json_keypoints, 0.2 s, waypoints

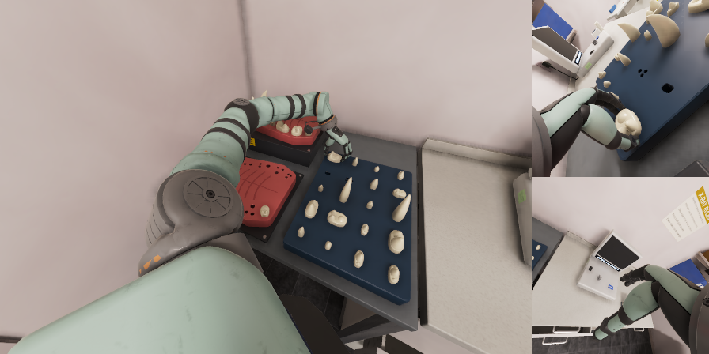R 429 -172 489, 0 0 -100, 100 0 0, 81, tips 13 -10 103, 18 89 104, 3 90 105. L 551 409 15, 0 0 -100, -49 87 0, 46, tips 13 -9 105, 20 -68 105, 5 -68 105. Base. Head 58 44. Camera 69 72 468, 33 62 -71, 85 -52 -6
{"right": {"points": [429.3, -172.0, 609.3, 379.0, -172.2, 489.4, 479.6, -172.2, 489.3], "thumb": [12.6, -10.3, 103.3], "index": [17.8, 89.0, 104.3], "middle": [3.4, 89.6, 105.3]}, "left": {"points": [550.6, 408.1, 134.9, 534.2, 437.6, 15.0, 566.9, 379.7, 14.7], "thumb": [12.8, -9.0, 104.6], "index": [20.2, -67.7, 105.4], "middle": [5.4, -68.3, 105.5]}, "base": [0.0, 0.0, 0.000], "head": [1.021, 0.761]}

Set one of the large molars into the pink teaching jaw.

{"right": {"points": [429.3, -172.1, 609.4, 379.0, -172.2, 489.4, 479.6, -172.2, 489.4]}, "left": {"points": [550.8, 408.1, 151.6, 538.5, 430.3, 31.7, 563.0, 387.0, 31.5], "thumb": [13.9, -23.4, 102.6], "index": [19.2, -62.5, 104.9], "middle": [5.4, -63.0, 103.9]}}
